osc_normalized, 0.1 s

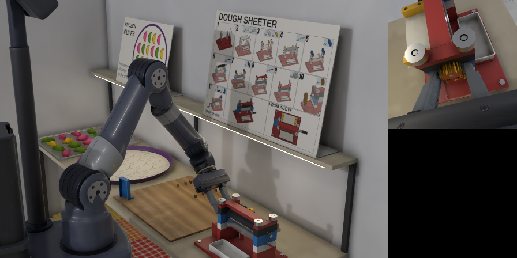R 497 1 914, 12 -69 -71, -98 -17 0, 38. Base. Camera -227 -1352 1669, 40 87 -31, 91 -42 0

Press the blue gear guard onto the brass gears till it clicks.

[-0.005, 0.030, 0.014, 0.000, 0.000, 0.000, 0.30, 0.000, 0.000, 0.000]
